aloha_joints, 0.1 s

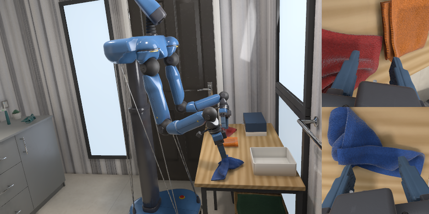R joints 20 5 111 9 -105 -32, 481 -329 108, 23 7 -97, 27 -96 0, 69. L joints 8 1 107 31 -107 -10, 447 158 78, 5 -49 -87, -21 -86 47, 49. Torso joints 708. Base. Camera 639 -1604 712, -34 91 -25, 94 32 -11
[0.142, 0.024, 1.860, 0.535, -1.860, -0.177, 0.52, 0.353, 0.095, 1.943, 0.149, -1.834, -0.567, 0.73, 0.708, 0.000, 0.000, 0.000]

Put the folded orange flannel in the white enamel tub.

[0.155, 0.007, 1.916, 0.449, -1.891, -0.315, 0.49, 0.353, 0.095, 1.942, 0.149, -1.834, -0.567, 0.73, 0.708, 0.000, 0.000, 0.000]
